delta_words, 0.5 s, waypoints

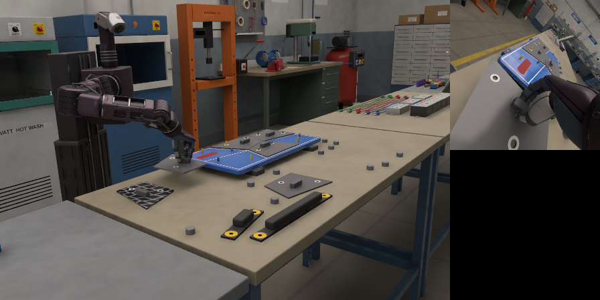R -154 399 1378, 1 100 0, 64 0 77, 14, tips 13 26 104, 20 52 105, 5 52 105, -8 34 51, -18 33 46. Base. Camera 468, -1 26 97, 100 3 0

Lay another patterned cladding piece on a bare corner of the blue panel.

R right 29 up 34 away 43 cw 26 close 14t501513496i499494498m500494498r500501497l500501498 B500500500
